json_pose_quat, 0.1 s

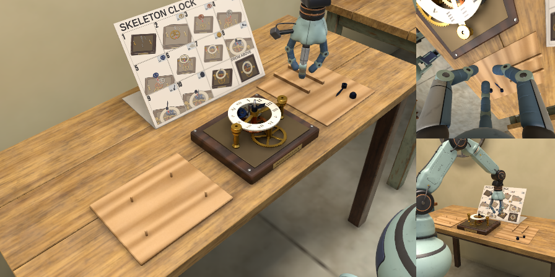R 384 -314 152, 1 1 -100, 27 -96 -1, 31, tips 0 -24 146, 20 11 146, -20 12 146. Base. Camera 60 620 758, 42 -62 -66, -84 -54 -3
{"arm": {"position": [0.384, -0.314, 0.152], "rotation": [0.005, -0.990, -0.138, -0.005], "gripper": 0.031, "thumb": [0.000, -0.024, 0.146], "index": [0.020, 0.011, 0.146], "middle": [-0.020, 0.012, 0.146]}, "base": [0.000, 0.000, 0.000]}

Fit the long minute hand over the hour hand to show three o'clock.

{"arm": {"position": [0.368, -0.356, 0.139], "rotation": [-0.001, -0.977, -0.211, -0.003], "index": [0.021, 0.011, 0.146]}}
